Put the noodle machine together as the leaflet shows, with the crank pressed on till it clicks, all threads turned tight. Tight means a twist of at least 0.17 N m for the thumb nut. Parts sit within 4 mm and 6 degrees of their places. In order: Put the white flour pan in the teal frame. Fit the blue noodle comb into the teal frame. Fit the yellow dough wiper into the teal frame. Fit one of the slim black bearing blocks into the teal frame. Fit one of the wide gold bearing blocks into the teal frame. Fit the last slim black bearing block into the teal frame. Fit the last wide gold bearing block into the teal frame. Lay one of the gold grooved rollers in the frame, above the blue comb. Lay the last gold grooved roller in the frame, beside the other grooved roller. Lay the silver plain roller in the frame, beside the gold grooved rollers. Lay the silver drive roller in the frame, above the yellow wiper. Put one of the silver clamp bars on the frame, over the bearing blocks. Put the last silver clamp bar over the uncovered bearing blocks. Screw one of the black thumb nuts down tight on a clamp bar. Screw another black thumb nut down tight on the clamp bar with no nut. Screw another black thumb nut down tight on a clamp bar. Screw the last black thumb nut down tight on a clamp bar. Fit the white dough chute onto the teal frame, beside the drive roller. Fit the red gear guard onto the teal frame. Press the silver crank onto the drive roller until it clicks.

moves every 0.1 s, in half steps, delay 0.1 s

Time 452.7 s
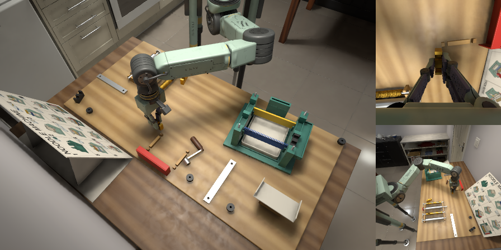C556 R463674378500600499430499429015e547621409

R610440504501548498500
R620446505501554498500e593504537
R621450506501556498500
R620452505501556498500
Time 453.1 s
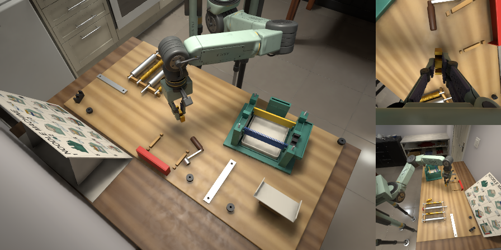C556 R487662379499600499409499459015e565619417

R620452505501556498500
R621452506501556498500e571498555
R621452506501556498500e565488560
R623450504501556498500e558478568
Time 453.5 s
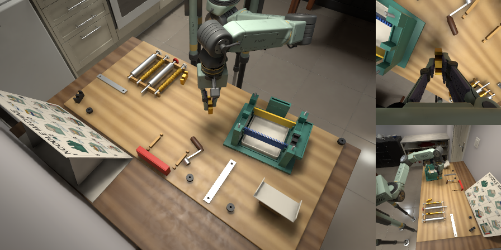C556 R513651380499600499400499500015e582620427

R623456504501556498500e552482566
R617468505501554498500e546488563
R591494505501544498500e538494554
R560522502501528498500e529510534
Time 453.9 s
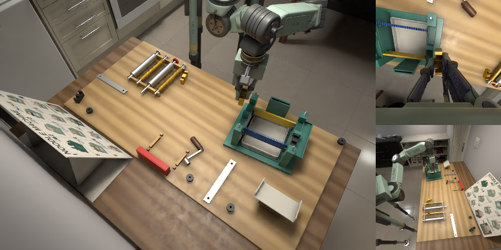C556 R539643381499600500408499539015e594617442

R531536500500516497500e521520515
R511536499e513520506
R500520500500500500500e504510501
R497506500e502502501
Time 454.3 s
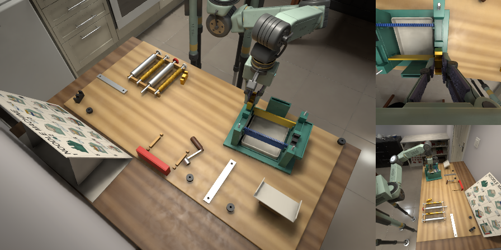C556 R545651381500600500412500548015e599620446

hold
hold
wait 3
R500508500499500502500
R502516501497500503500
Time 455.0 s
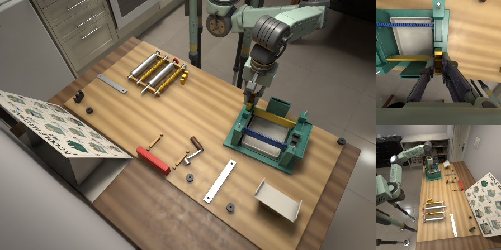C556 R544651381500600500412500548015e599620446

R502514501
hold
hold
hold
R500516500
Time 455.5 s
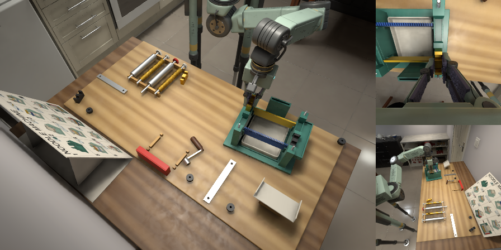C556 R545653382499600499412499548015e600622447

R500530500
R500532500e506508505
R500522500e504498508
R500510500e501494506
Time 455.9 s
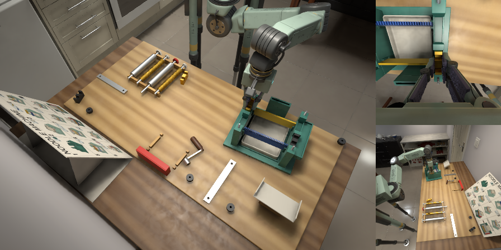C556 R545658382499600499412499548015e602624448

hold
hold
R500502500500500500510
hold
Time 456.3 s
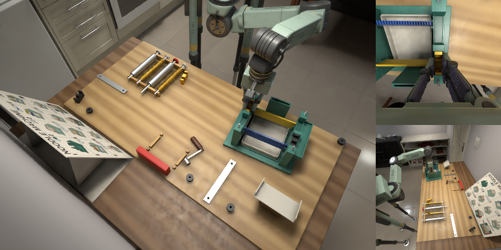C556 R545660382499600499412499548015e601623448

hold
hold
hold
hold
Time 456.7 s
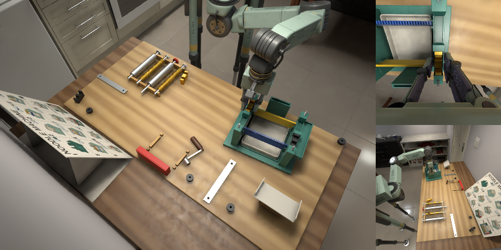C556 R545660382499600499412499548025e602623448

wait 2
R500474500
R496448502500500500507
R475434505
R451438509500498500500
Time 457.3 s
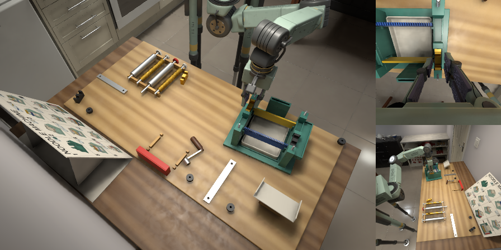C556 R544654382499600499412499548026e600620448

R418466516500496500500
R389496523500496500500
R376512526500496500500
R376518526500494500500
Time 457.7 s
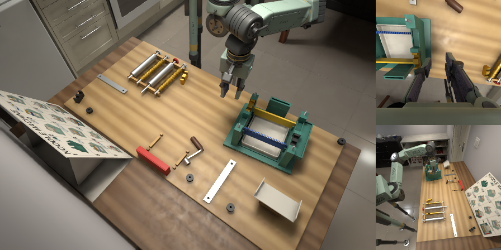C556 R524647386499600499411500546032e592613443

R376520526502494501500e439502435
R373520526502496501500e432512429
R375522524500496500500e424502438
R376520526499494502500e418512436
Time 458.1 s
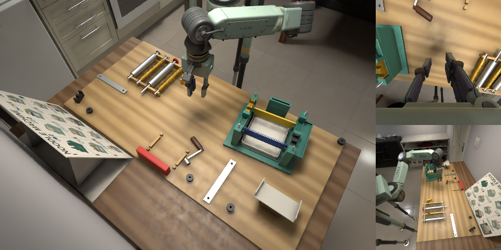C556 R497651391500600500409500542032e579611430

R376518526500494503500e413514439
R377520524502496501500e404500453
R375520524500496500500e395514451
R377518524499494502500e394524455
